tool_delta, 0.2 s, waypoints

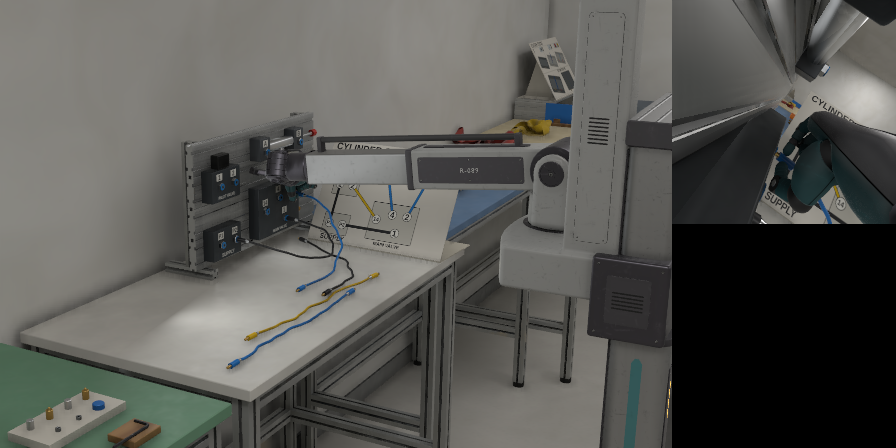R -99 666 2678, 6 88 47, 40 -46 80, 0, tips 18 34 105, 19 59 104, 7 33 70, -8 29 64, -17 31 56. Base. Camera 809, 0 27 96, 100 0 0

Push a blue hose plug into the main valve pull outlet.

R500500501500500500510t500493499i499512501m500502508r499501506l500500508 B500500500
